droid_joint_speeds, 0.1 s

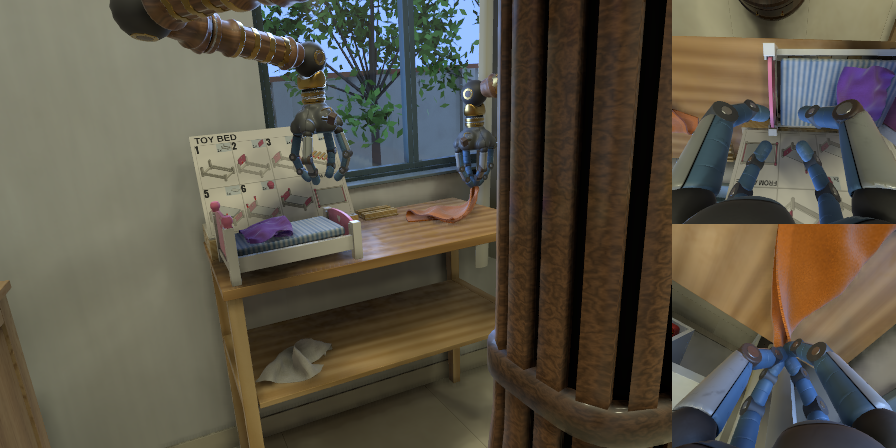R joints 52 80 -101 72 84 -76 31, 776 -451 847, 0 0 -100, 99 -17 0, 0, tips 0 -5 176, 12 -1 180, 0 12 178, -12 1 178. L joints 39 92 -101 106 89 -77 23, 659 122 962, 1 -3 -100, -72 70 -2, 62, tips 0 41 179, 41 0 179, 0 -41 179, -41 0 179. Torso joints 344. Base. Camera -446 514 1144, 90 -34 -26, -37 -92 -8

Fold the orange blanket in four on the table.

[0.01, 0.03, 0.02, 0.03, 0.02, -0.03, 0.01, 1.00, 0.000, 0.000, 0.000, 0.000, 0.000, 0.000, 0.000, 0.000, 0.000, 0.000, 0.000, 0.000, -0.29, -0.04, 0.06, -0.22, 0.07, 0.08, 0.22, 0.68, 0.000, 0.000, 0.000, 0.000, 0.000, 0.000, 0.000, 0.000, 0.000, 0.000, 0.000, 0.000, -0.027, 0.000, 0.000, 0.00]
